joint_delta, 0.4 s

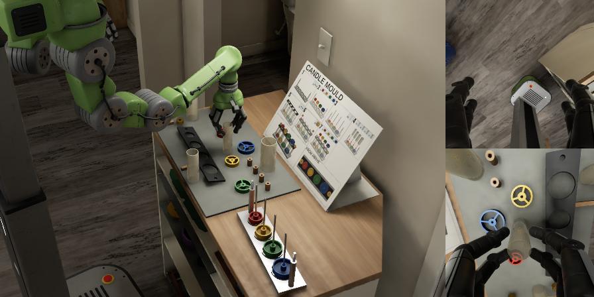R joints -12 9 42 53 132 131 -21, 556 -98 105, 0 0 -100, -97 26 0, 27, tips 19 -22 147, 18 21 147, -18 21 147, -18 -21 147. L joints 45 -21 94 44 106 163 -171, 363 480 249, 0 0 -100, 61 -79 0, 126, tips 18 74 147, 18 -74 147, -18 -74 147, -18 74 147. Torso joints 836. Base. Camera -302 -1359 1200, 44 66 -61, 83 -55 0

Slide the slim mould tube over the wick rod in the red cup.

R501503460509535444535499t500500500i500499500m500500500r500500500 B500500500
